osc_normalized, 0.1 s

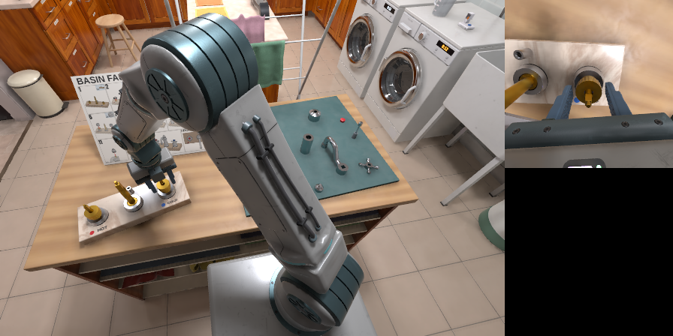R 425 331 79, 2 1 -100, 38 -93 0, 49. Base. Camera -4 136 682, 58 -11 -80, -19 -98 0

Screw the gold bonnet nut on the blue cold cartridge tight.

[0.000, 0.000, 0.000, 0.000, 0.000, 0.000, 0.11, 0.000, 0.000, 0.000]
